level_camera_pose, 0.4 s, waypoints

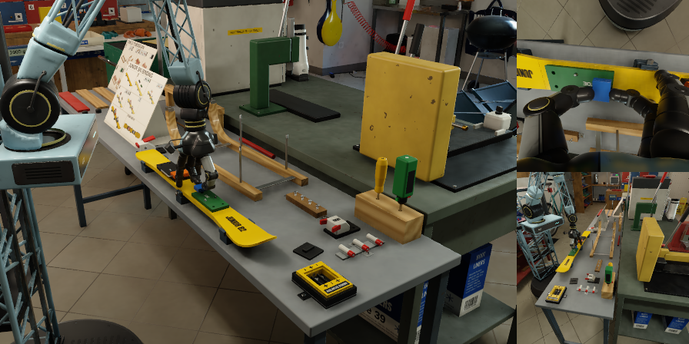R -169 647 1373, 7 99 -11, -56 13 82, 22, tips 0 -26 158, 30 95 176, 0 20 159, -30 95 176. Base. Camera 722, 0 40 92, 100 0 0
R458662593507599489444513582022t500500500i500500500m500500500r500500500 B500500500

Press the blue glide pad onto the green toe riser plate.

R458664593507599488444514582008t500514493m500479488r500499500
